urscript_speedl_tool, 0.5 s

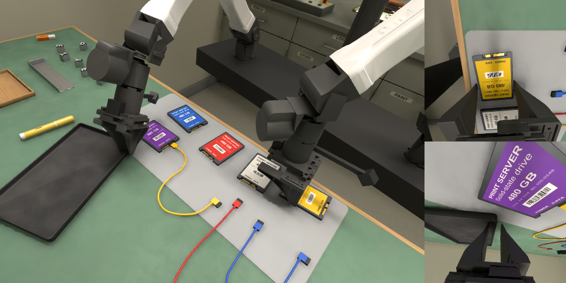R -154 459 430, -20 82 -54, 94 0 -35, 24. L 246 464 344, 1 100 -1, -59 0 -81, 75. Camera 477, 7 69 72, 100 -10 0

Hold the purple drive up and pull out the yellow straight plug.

speedl(in_tool([0.007, 0.010, -0.006, -0.06, 0.05, -0.04]), a=5) # right
rq_move(0) # right
speedl(in_tool([0.003, -0.005, -0.040, 0.05, 0.03, -0.02]), a=5) # left
rq_move(30) # left
